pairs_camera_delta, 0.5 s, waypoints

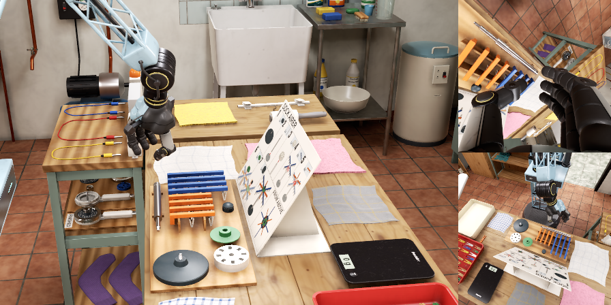R -212 -12 1716, -15 67 72, -74 -56 37, 25, tips 0 -27 174, 30 21 177, 0 21 177, -30 21 177. Camera 1714, 0 -91 -42

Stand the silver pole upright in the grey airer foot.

position x=+1 y=+38 z=+18 rotation rx=-10.1 ry=-18.2 rz=-23.9 grip=+4 thumb thumb_x=+0 thumb_y=+0 thumb_z=+2 index index_x=+0 index_y=+4 index_z=+1 middle middle_x=+0 middle_y=+4 middle_z=+1 ring ring_x=+0 ring_y=+4 ring_z=+1
